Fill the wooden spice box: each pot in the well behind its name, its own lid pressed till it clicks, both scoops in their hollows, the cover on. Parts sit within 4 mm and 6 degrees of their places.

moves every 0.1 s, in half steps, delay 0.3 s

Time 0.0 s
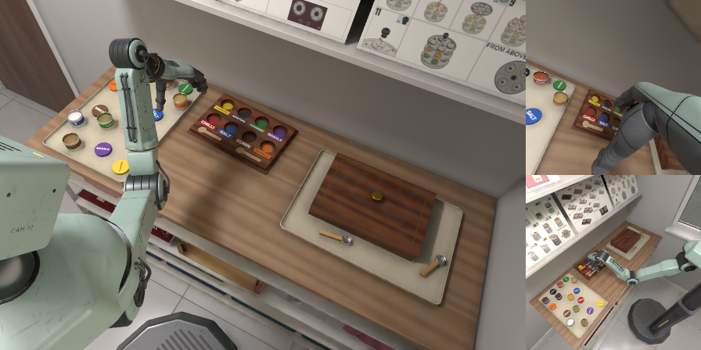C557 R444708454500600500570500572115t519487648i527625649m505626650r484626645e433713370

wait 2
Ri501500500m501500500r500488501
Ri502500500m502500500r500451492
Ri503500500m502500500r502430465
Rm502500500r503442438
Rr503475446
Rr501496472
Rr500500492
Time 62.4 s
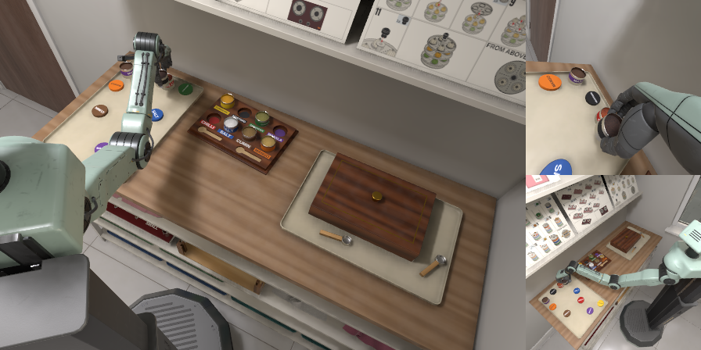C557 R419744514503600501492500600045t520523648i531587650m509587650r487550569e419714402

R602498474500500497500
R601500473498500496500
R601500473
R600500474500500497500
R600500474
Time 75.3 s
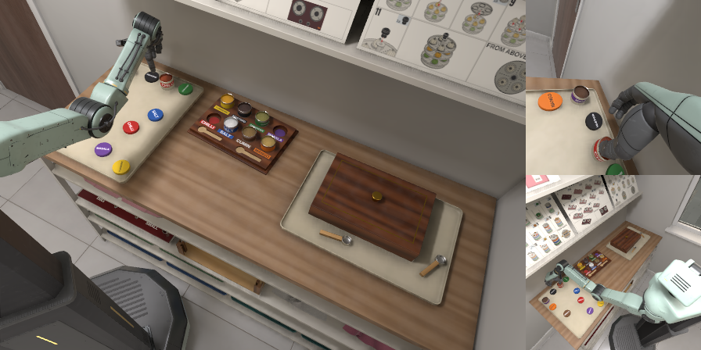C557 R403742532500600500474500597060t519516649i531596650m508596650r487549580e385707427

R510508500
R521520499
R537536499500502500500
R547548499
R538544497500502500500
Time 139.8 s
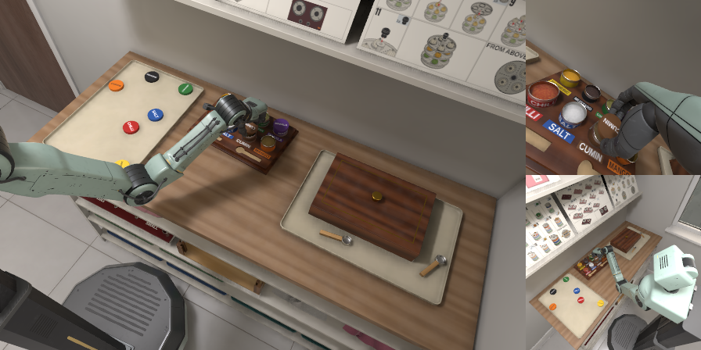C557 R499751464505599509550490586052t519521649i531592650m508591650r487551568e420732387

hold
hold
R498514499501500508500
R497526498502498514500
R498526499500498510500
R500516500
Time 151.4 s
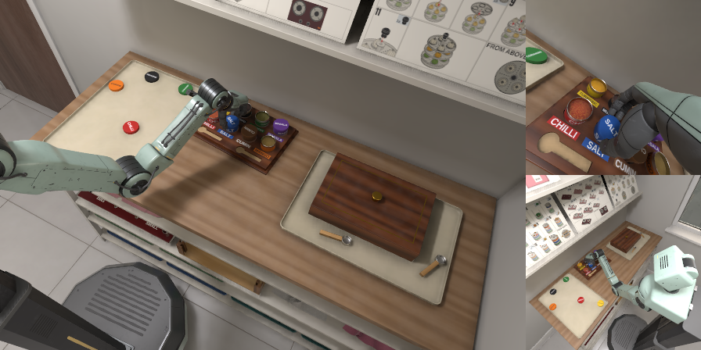C557 R481757476499600499550502586053t519519649i531590650m508592650r487550569e413733394

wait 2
R500504500t502515498i499493499m499493499r500500501
R500506500t503526494i499488498m499488497
R500510500t504534492i498484497m499484496r500501500
R500514500t503533492r500501499
R500518500t503533492i498483497m500483496r500501498
R500522500
R500522500m500484496
hold
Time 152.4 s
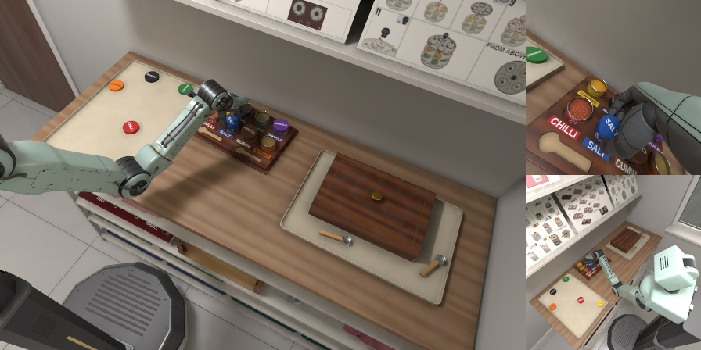C557 R481757476499600499550501586050t520521649i531590650m507591650r487551569e413733394

hold
R500510500t501518497i499492498m500492498
R500502500t501500500i500499500m500499500
R500502500t500499500i500501500m500501500
R500500500
R500498500t500501500i500501500m500501500
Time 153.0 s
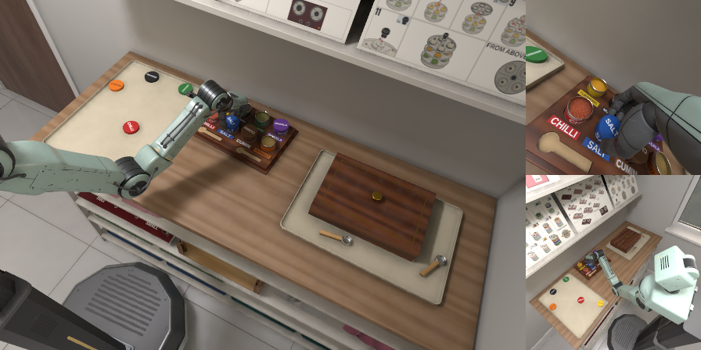C557 R481757476499600499550501586051t520520649i531589650m507590650r487552568e413733394

R500496500t500499500i500501500m500501500
R497486500t500496500i500505500m500505500r500500501
R490474500t500495500i500508500m501507500r500498505
R460466499t500497500i500506500m501505500r500499506
R427466498i500502500m501501500r500499506
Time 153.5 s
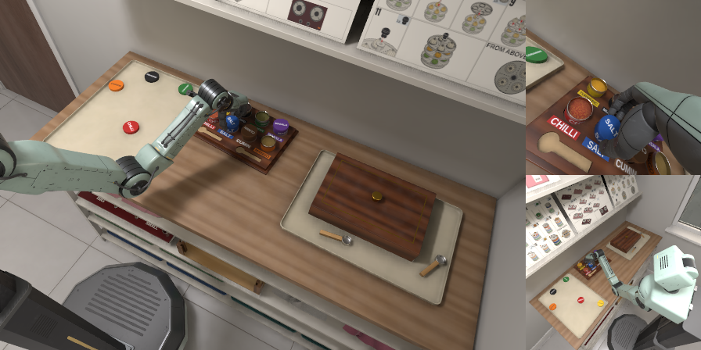C557 R481757476499600498550502586056t520517649i531592650m507593650r487552568e413733394

R404474498t500501500r500499506
R392484498r500498505
R389490498
R389494498
R387498497r500500501
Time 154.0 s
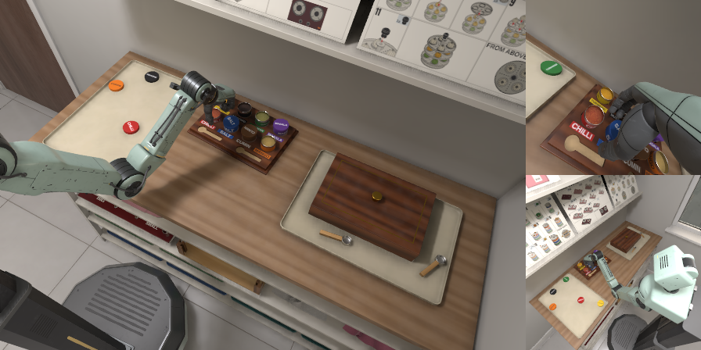C557 R464749475499600499550501586065t520514649i531598650m508598650r487549577e403738393

R387500497
R386502499500500500500
R386502499
R387504497
R390510497
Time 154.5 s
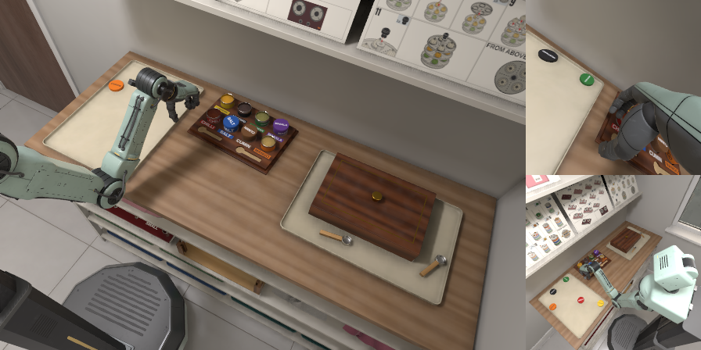C557 R433747475500600499551501586064t520515649i531598650m508598650r487548580e387745388

R389518498
R393524499
R407538498502498501500
R424548499
R456544498
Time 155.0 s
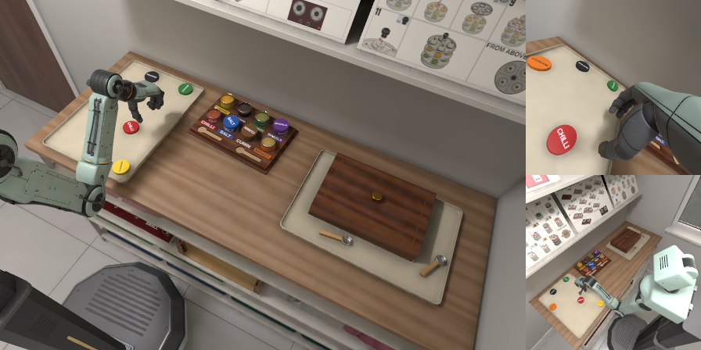C557 R402750474500600500551500586064t520515649i531598650m508598650r487548580e374749382

R483534499
R496518502
R500506500
hold
hold
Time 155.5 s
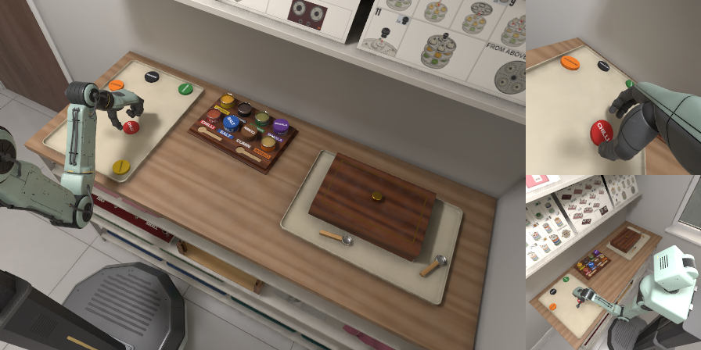C557 R388761474500600500550500586064t520515649i531598650m508598650r487548580e370751374

hold
hold
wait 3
R500512500
R498524499
R498528499
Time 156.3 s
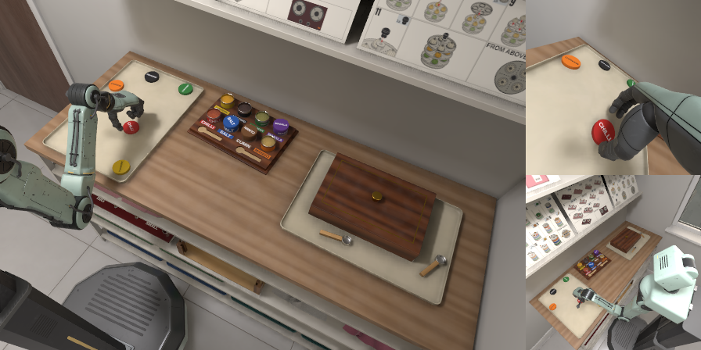C557 R388761474500600500550500587064t520515649i531598650m508598650r487548580e370751374

R500526500t500501500i500498500m500498500
R500522500t500505500i500495500m500495500
R500514500i500495500
Rt500504500i500495500m500495500
Rt500504500i500495500m500495500
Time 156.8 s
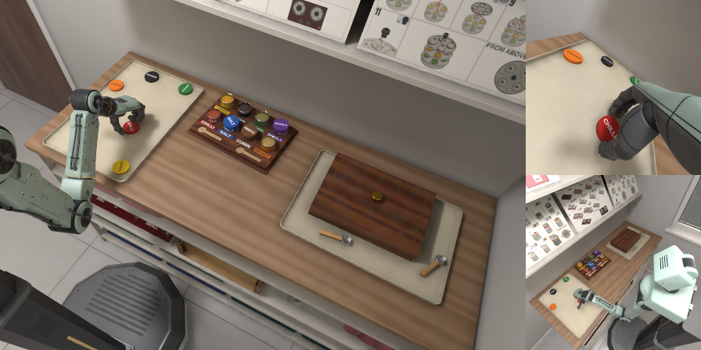C557 R388768474500600500550500587061t520516649i531596650m508595650r487548580e370752370

R500504500t500499500i500494500m499500500
Ri500494500m500501500
Rt500503500i499499500m500498500
R501506498t500509499i499498499m500496499r500500497
Rr500500496
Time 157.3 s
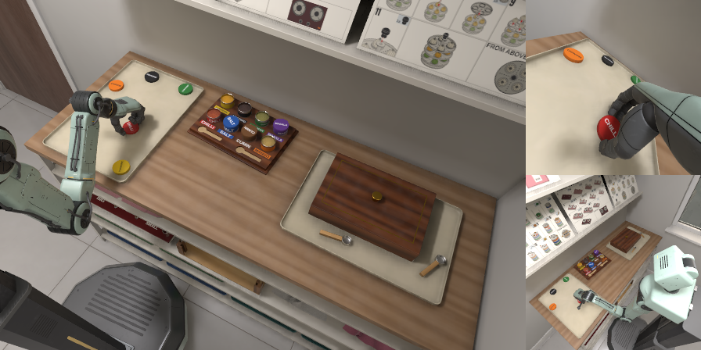C557 R388768474500600500550500587055t520517649i531590650m508592650r487548580e370752370

Ri500497499
Rm500497500r500500497
Rr500500497
hold
Rr500501497
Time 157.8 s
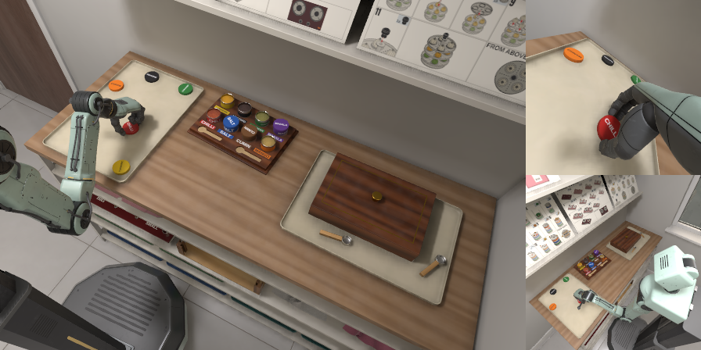C557 R388768474499600500550500587053t520518649i531590650m508591649r487548575e370752370

R500502500
R500492500
R502480501r500501498
R509464502
R520458503
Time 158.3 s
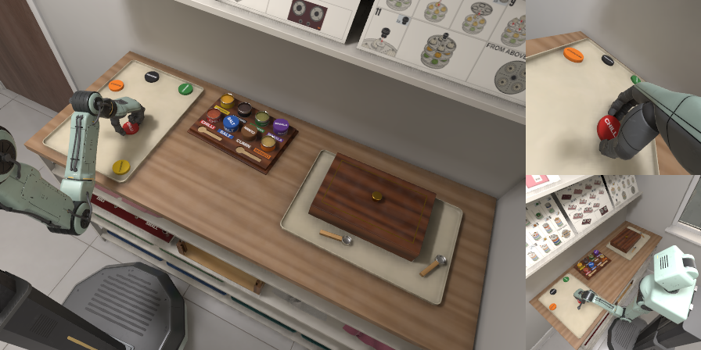C557 R388767474500600500550500587053t519518649i531590650m508591650r487549571e370752370

R546466506
R574476510501502498500
R590482513
R598482514504500498500
R601484514505500497500
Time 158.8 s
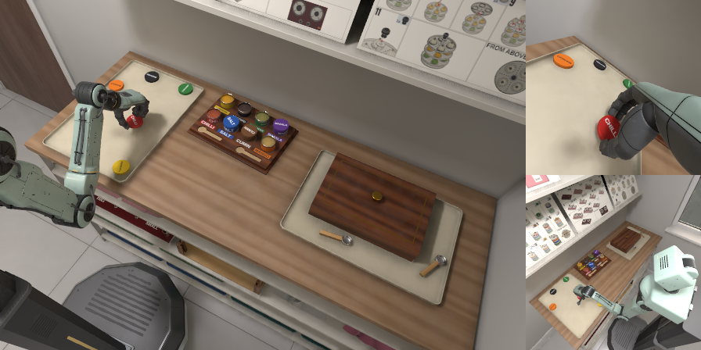C557 R398759475500600501551499586053t519519649i531590650m508591650r487550570e373750377

R602486512504500495500
R601486514504500495500
R601486514505500497500
R601486514505502497500
R601486514505502497500
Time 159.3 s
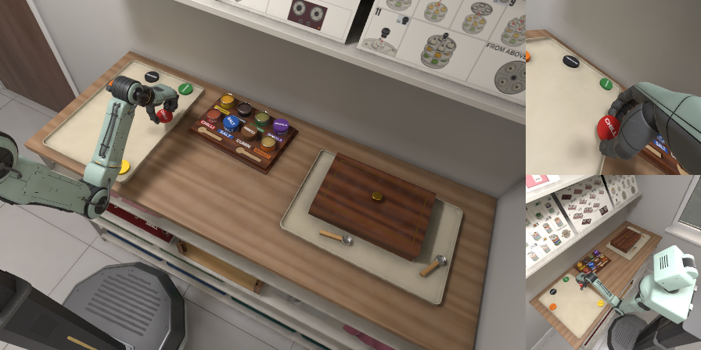C557 R426754479502600504550496586053t519519649i531590650m508591650r487550570e383747384

R601486514505500497500
R598488512
R585490512502500497500
R567492509
R539500506502502497500
